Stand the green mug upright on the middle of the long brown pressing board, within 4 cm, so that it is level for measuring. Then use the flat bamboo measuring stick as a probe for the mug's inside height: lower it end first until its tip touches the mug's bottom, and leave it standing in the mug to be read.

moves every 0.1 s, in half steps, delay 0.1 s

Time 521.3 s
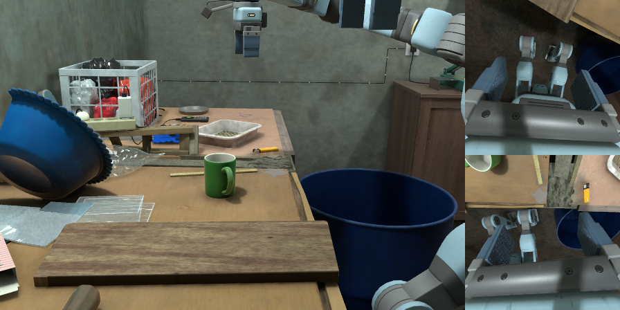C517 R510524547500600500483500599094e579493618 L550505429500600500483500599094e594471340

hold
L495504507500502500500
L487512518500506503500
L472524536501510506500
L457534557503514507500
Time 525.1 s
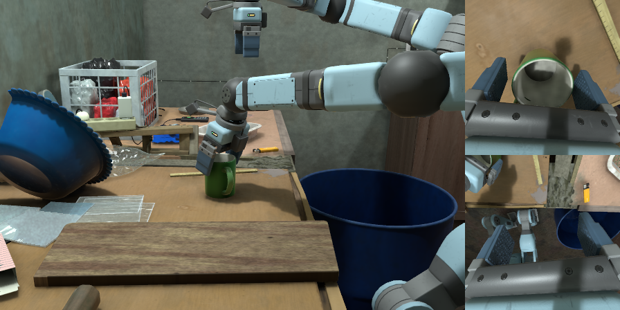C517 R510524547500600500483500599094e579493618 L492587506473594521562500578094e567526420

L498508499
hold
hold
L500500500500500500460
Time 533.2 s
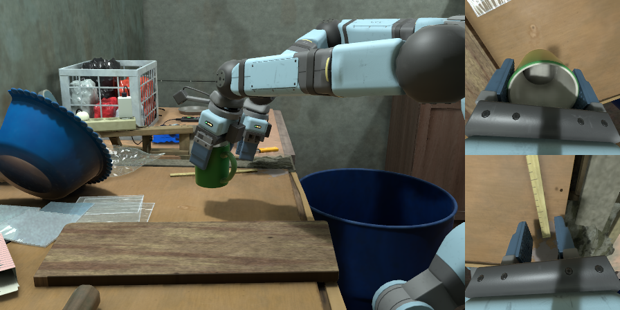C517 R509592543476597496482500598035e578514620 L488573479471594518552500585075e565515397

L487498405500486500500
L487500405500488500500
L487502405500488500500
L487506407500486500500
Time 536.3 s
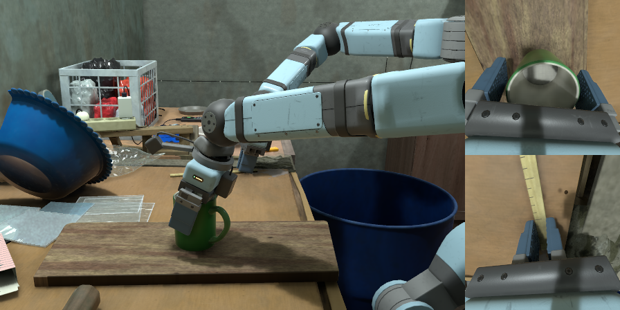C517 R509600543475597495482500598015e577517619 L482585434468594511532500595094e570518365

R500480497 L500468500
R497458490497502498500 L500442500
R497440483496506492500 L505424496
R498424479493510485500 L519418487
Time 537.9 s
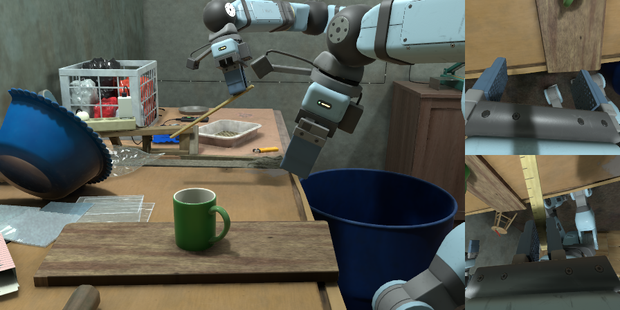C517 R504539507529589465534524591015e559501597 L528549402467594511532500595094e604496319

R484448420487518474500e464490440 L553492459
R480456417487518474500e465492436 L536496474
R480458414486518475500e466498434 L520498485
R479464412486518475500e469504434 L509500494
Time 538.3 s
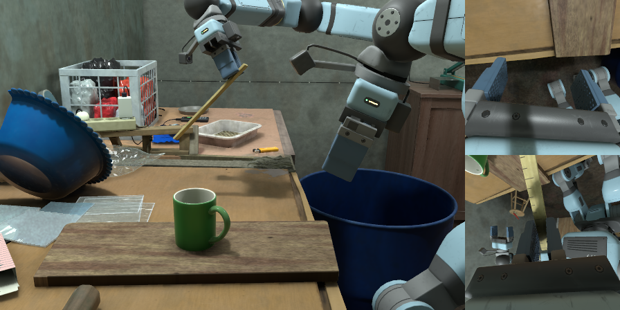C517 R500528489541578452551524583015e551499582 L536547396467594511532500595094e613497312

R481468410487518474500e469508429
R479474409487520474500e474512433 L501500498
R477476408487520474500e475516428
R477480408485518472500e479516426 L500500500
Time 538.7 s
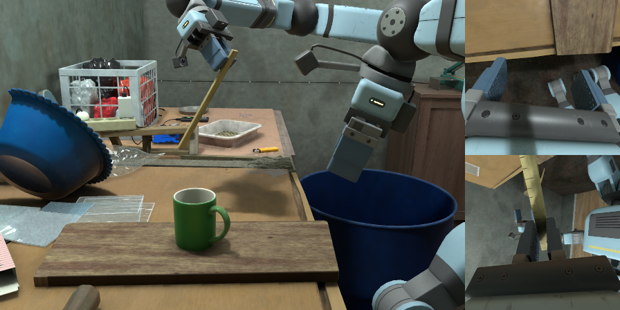C517 R496522468548563439567519572015e545502566 L537547395468594511532500595094e614496312

R477486408485518472500
R476488407486520475500
R476492407486520475500
R478494413487518474500
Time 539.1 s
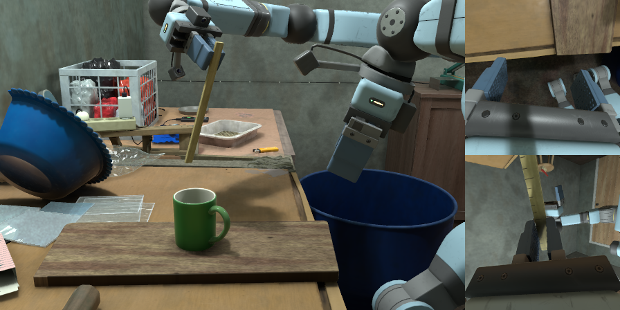C517 R491519447550545426580510560015e541507548 L537547395468594511532500595094e613497312

R481496423489518475500
R484498437490516480500
R488500452492512487500
R490502469496506492500
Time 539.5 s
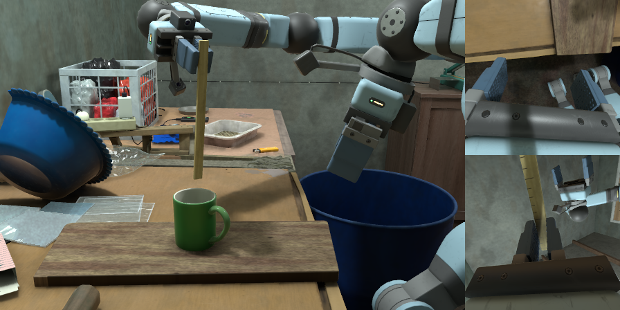C517 R487518434548532418586501551015e541510538 L537547395468594511532500595094e613497312

R496500482
R499500492
hold
hold
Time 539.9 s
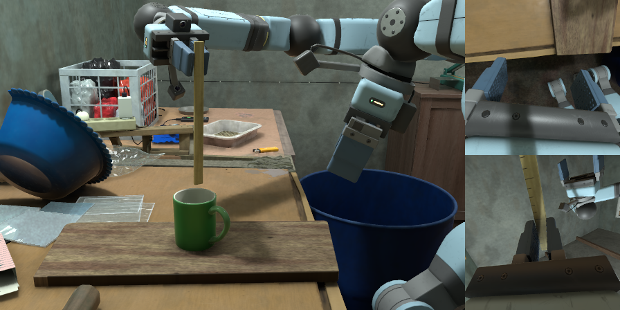C517 R487518430547530417587500550015e541512533 L537547395468594511532500595094e613497312

R500508500
R501520498
R502536494e502512501
R502550494
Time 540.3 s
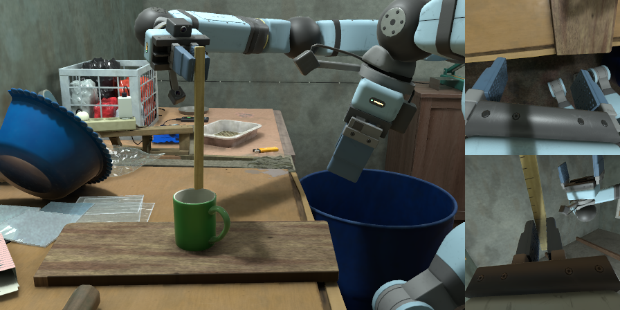C517 R487523429547530417587500550015e541513533 L537547395468594511532500595094e613497312

R503558492
R503560492
R503556492
R503552492
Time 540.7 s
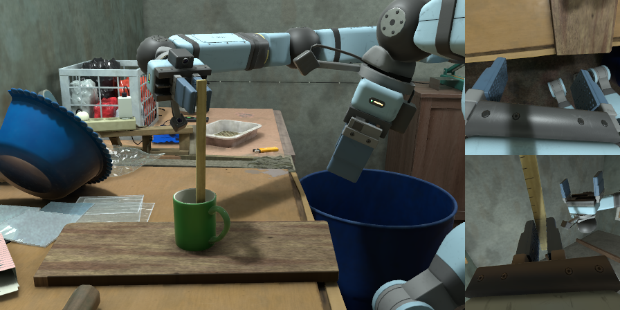C517 R487536428547530417587500550015e541520531 L537547395468594511532500595094e613497312

R503544492
R502534494
R502522497
R501512498
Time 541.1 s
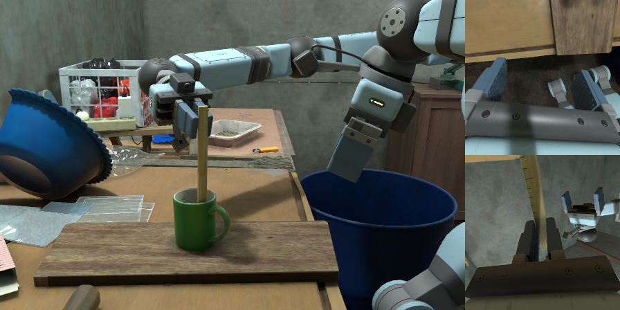C517 R488543427547530417587500550015e542524530 L537547395468594511532500595094e613497312

R501506498
hold
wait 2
R500500500
R500502500498500499500
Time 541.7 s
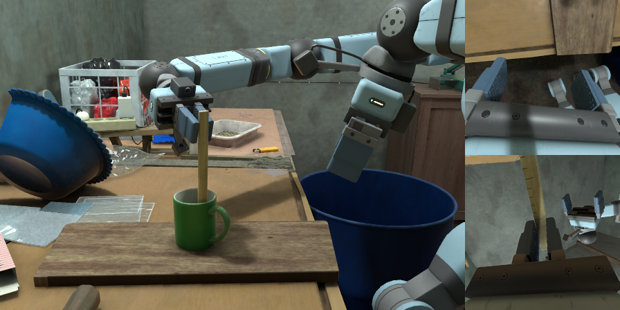C517 R488545426547531417587500550015e542525530 L537547395468594511532500595094e613497312

R500504500
R500506500
hold
R500504500
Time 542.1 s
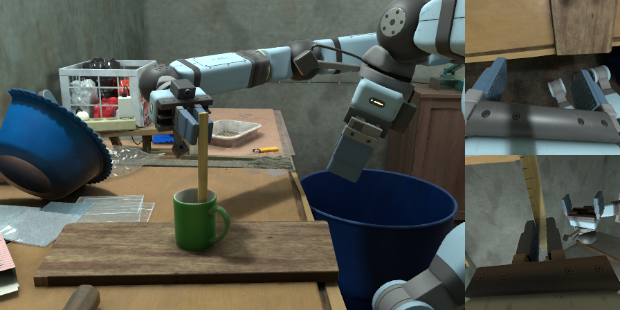C517 R488545426547530417587500550015e542525530 L537547395468594511532500595094e613497312

R501506498
R501508498
R500500500
hold
hold
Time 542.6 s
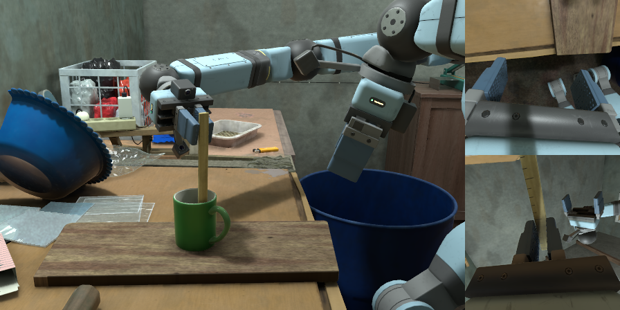C517 R488545427547530417587500550015e542525530 L537547395468594511532500595094e613497312

hold
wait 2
R501500498500500500517
hold
hold
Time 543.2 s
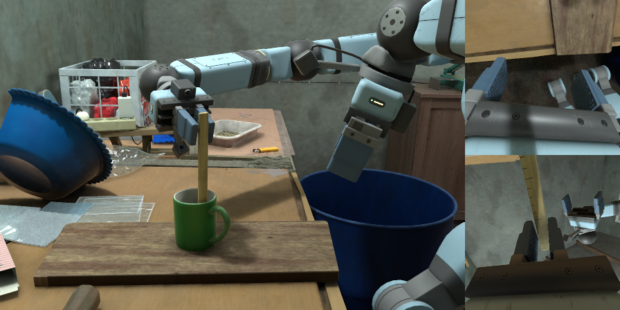C517 R488545426547530417587500550029e542525530 L537547395468594511532500595094e613497312

hold
R498498503
R493496510
R488490521500500500540
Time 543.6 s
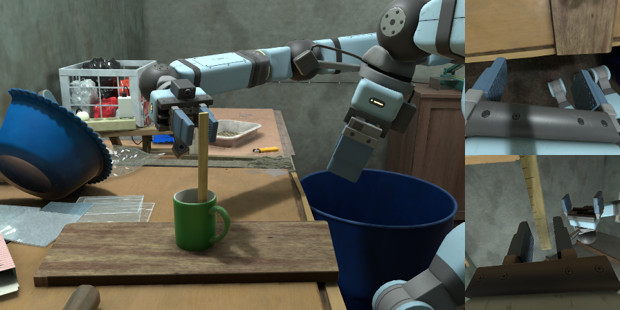C517 R488545427547530417587500550032e542525530 L537547395468594511532500595094e613497312

R481482533500500500540
R476476544500500500540
R474474550500500500537
R474474550
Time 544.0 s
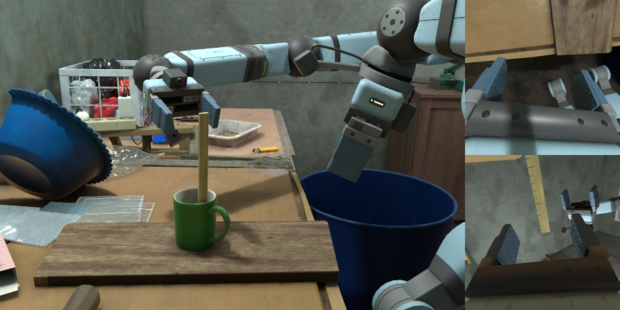C517 R483540436547530417587500549094e541523534 L537547395468594511532500595094e613497312

R472474549
R473476545
R478480538
R484484530
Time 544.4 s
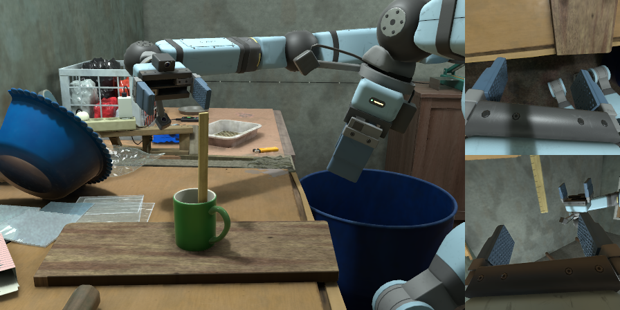C517 R477535446547530417587500549094e541520535 L537547395468594511532500595094e613497312

R490490520
R495494511
R498498503
hold
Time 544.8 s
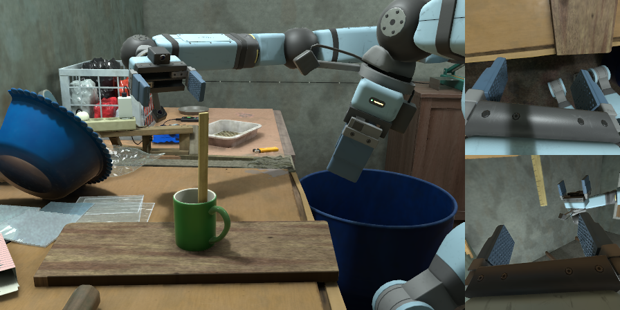C517 R475533449547530417587500549094e541519536 L537547395468594511532500595094e613497312

hold
hold
hold
hold
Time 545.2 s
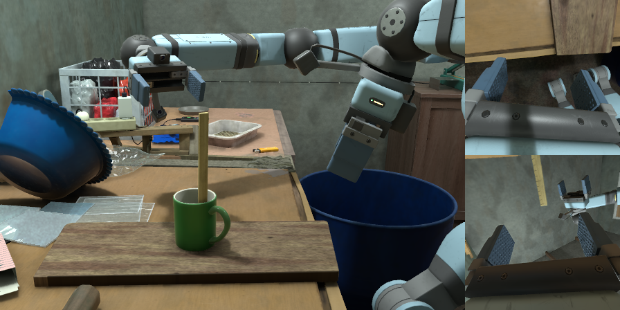C517 R475533449547530417587500550094e541519536 L537547395468594511532500595094e613497312

hold
hold
hold
hold
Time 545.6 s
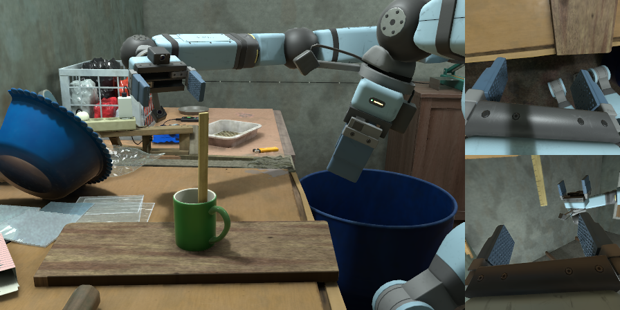C517 R475533449547530417587500550094e541519536 L537547395468594511532500595094e613497312

done
